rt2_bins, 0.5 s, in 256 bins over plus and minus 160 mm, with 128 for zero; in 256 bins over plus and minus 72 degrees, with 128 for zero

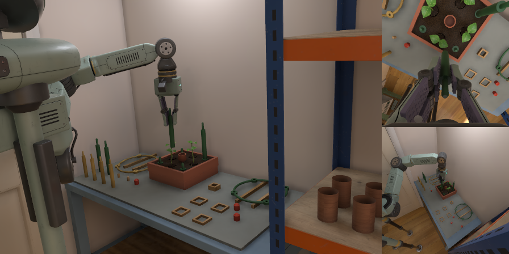R 709 -44 251, 0 1 -100, 31 -95 -1, 15. Base. Camera -314 -734 543, 83 50 -25, 50 -87 -7

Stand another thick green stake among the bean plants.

0 130 106 92 128 128 128 233 128 128 128
